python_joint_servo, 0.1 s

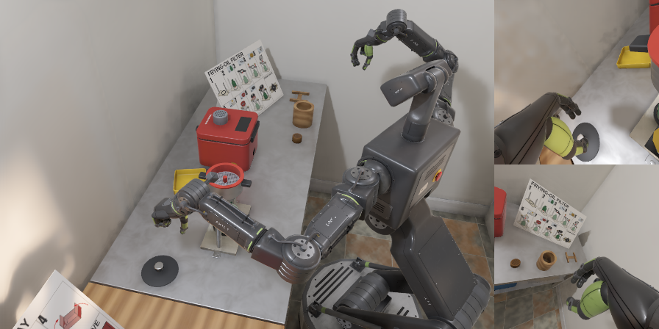R joints 120 66 -71 112 -92 107 -128, 402 -310 345, -1 0 -100, 99 -16 -1, 25, tips 15 27 124, 24 67 125, 6 67 125, -10 40 66, -21 39 59. L joints 83 101 -71 89 89 -65 3, 384 620 160, 1 0 -100, -97 -24 -1, 44, tips 15 -17 124, 24 -76 125, 6 -76 125, -10 -40 66, -21 -39 59. Torso joints 325. Base. Camera -319 1006 1049, 55 -53 -65, -70 -72 0
right.servo_j([2.093, 1.145, -1.248, 1.949, -1.598, 1.864, -2.232])
right.gripper.move(0.025)
right.move_thumb(0.015, 0.027, 0.124)
right.move_index(0.024, 0.067, 0.125)
right.move_middle(0.006, 0.067, 0.125)
right.move_ring(-0.010, 0.040, 0.066)
right.move_little(-0.021, 0.039, 0.059)
left.servo_j([1.456, 1.759, -1.247, 1.561, 1.558, -1.129, 0.051])
left.gripper.move(0.044)
left.move_thumb(0.015, -0.017, 0.124)
left.move_index(0.024, -0.076, 0.125)
left.move_middle(0.006, -0.076, 0.125)
left.move_ring(-0.010, -0.040, 0.066)
left.move_little(-0.021, -0.039, 0.059)
torso.move(0.325)
base.move(0.000, 0.000, 0.000)

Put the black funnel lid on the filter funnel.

right.move_thumb(0.015, 0.026, 0.124)
right.move_index(0.023, 0.067, 0.125)
left.servo_j([1.410, 1.746, -1.336, 1.444, 1.627, -0.994, -0.068])
left.move_index(0.023, -0.076, 0.125)
left.move_middle(0.006, -0.077, 0.125)
left.move_ring(-0.010, -0.041, 0.065)
